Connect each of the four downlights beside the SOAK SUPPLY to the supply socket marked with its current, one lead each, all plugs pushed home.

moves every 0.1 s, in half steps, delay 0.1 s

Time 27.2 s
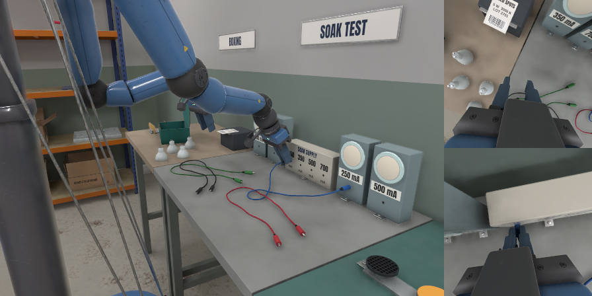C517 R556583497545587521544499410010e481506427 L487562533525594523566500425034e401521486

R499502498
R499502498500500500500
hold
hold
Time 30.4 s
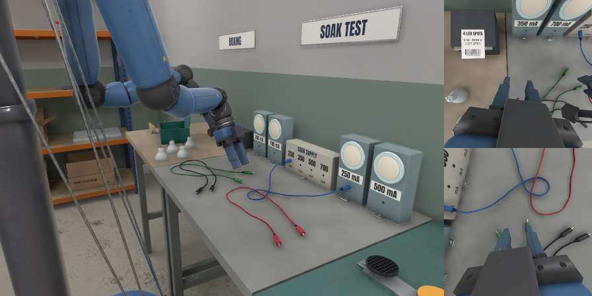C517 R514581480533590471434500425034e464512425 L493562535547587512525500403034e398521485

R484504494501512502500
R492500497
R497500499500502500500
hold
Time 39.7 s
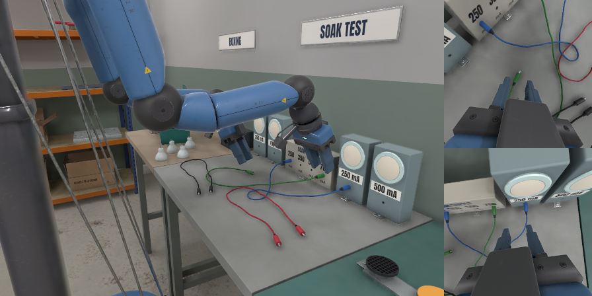C517 R567566434539589524552500414035e467519395 L520582495540587470440500420034e422518492

R494474399501492497500 L502498504500528500500
R494482397499492498500 L501500502500522500500
R493488395499492498500 L501500502500514500500
R494496397501492497500 L501500502500508500500
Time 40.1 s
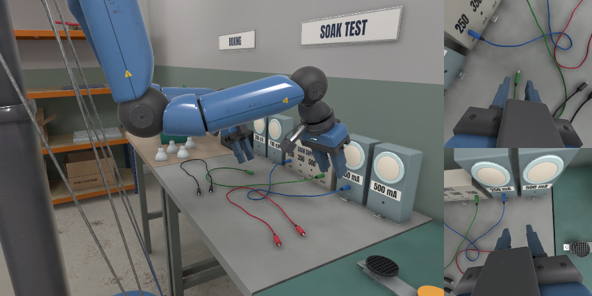C517 R566561414539588527557500418035e464519391 L520582495534586463426500432034e426516494

R494502403501492497500
R497506422
R496506444500496500500
R498504472
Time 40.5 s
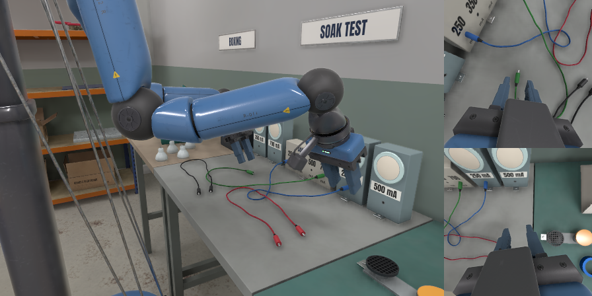C517 R564562392538587530562500421035e463519387 L521582496533586462424500435034e427516494

hold
hold
hold
R500498500 L503514496500500500491
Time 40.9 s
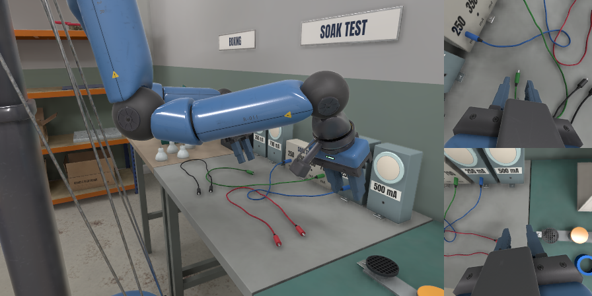C517 R564562390538587530562500422035e463519387 L521582496533586462424500435034e427516494

L507528492
L509532491
L507530492
L506524493
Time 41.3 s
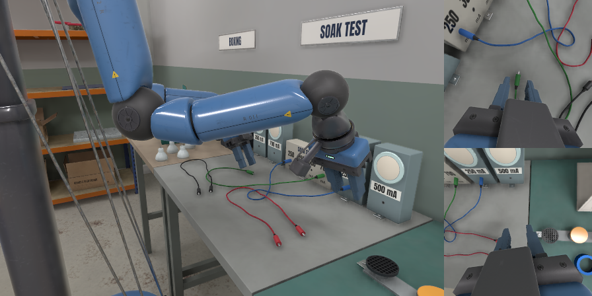C517 R564562390538588530562500422035e463519387 L522588494532586461424500435025e430515494

L505518496
hold
hold
hold
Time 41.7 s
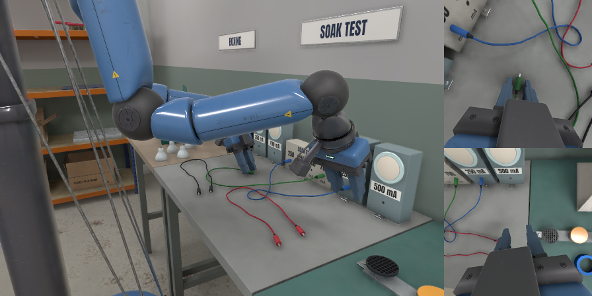C517 R564562390538588530562500422035e463519387 L523591493533586462424500435025e431514495

L500500500500500500475
hold
hold
hold
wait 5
